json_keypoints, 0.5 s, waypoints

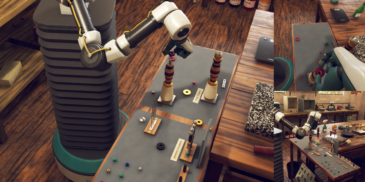R 408 -326 1108, -41 15 -90, 77 59 -25, 11, tips 17 28 106, 18 64 108, 6 44 67, -10 41 60, -22 40 55. Base. Camera 332 -1408 1895, -4 74 -67, 100 6 1
{"arm": {"points": [457.6, -344.3, 1216.1, 396.3, -334.9, 1112.2, 420.2, -316.6, 1104.4], "thumb": [17.1, 28.0, 106.4], "index": [17.5, 64.0, 108.1], "middle": [6.5, 44.4, 67.1], "ring": [-10.3, 41.2, 60.0], "little": [-21.9, 40.0, 54.5]}, "base": [0.0, 0.0, 0.000]}

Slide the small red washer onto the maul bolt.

{"arm": {"points": [456.6, -345.1, 1183.4, 396.2, -334.7, 1079.3, 418.1, -318.0, 1072.1], "thumb": [16.8, 29.1, 105.4], "index": [17.8, 60.7, 106.9], "middle": [6.5, 43.4, 68.1], "ring": [-10.4, 41.3, 59.9], "little": [-21.3, 40.1, 54.1]}, "base": [-0.1, 0.0, 0.000]}
